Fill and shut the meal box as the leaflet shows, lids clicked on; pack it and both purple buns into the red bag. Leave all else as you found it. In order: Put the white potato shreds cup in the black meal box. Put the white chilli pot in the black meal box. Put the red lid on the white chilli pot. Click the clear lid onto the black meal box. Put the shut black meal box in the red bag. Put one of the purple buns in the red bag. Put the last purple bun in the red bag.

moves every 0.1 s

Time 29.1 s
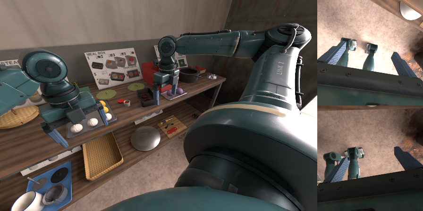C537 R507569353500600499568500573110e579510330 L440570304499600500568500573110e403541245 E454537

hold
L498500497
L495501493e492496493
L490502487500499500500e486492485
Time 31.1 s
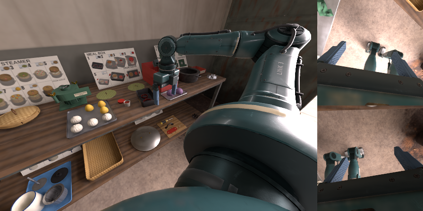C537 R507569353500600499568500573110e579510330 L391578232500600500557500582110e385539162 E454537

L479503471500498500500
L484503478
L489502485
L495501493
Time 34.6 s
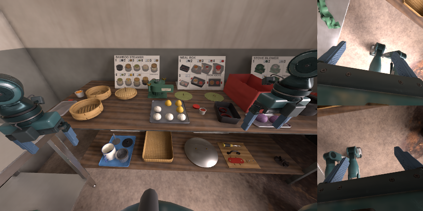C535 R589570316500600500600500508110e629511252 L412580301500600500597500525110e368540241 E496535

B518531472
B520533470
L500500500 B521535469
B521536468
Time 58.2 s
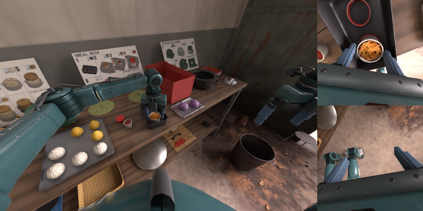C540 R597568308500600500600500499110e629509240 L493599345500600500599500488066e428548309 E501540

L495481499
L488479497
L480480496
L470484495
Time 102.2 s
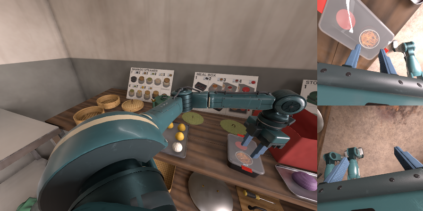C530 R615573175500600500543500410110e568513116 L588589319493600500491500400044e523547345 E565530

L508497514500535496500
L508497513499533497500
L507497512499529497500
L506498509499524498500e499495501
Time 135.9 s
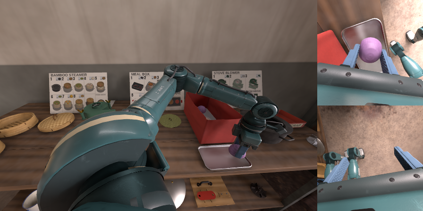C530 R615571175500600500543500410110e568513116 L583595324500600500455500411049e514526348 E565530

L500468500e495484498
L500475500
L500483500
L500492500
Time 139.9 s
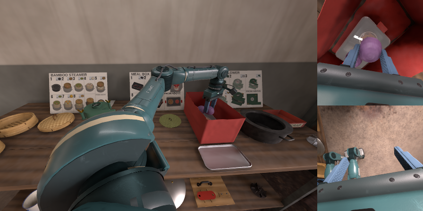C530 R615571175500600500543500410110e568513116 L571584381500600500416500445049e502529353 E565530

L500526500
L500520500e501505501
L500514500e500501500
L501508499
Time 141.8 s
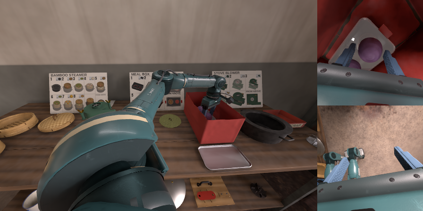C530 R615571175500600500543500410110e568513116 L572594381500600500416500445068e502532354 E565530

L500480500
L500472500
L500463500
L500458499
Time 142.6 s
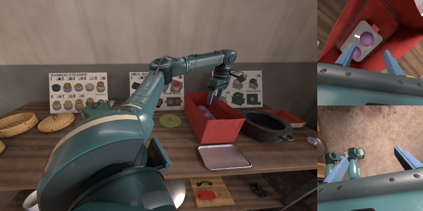C530 R615571175500600500543500410110e568513116 L572564374500600500416500445068e502521352 E565530

L501481465
L500485461
L500488464e495491498
L500491470e498490497
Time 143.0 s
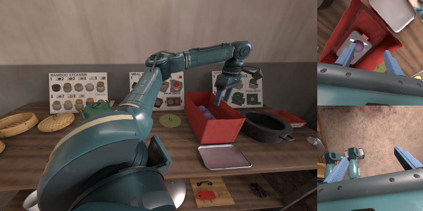C530 R615571175500600500543500410110e568513116 L572558358500600500416500445068e499517351 E565530

L501494478e500495498
L501496486
L500499494
hold
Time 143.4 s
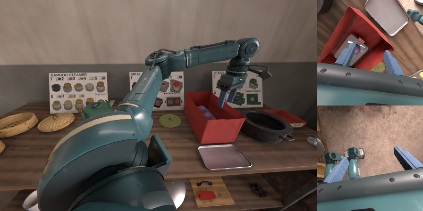C530 R615571175500600500543500410110e568513116 L572556353500600500416500445068e499516351 E565530

L500500500
hold
hold
hold
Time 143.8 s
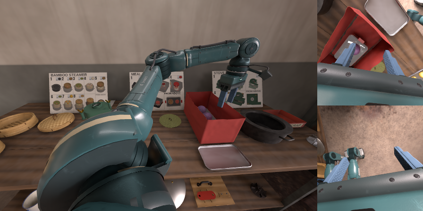C530 R615571175500600500543500410110e568513116 L572556353500600500416500445068e499516351 E565530

hold
hold
hold
hold
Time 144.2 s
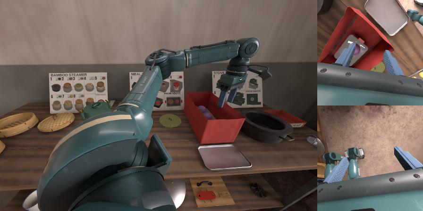C530 R615571175500600500543500410110e568513116 L572556353500600500416500445068e499516351 E565530

done
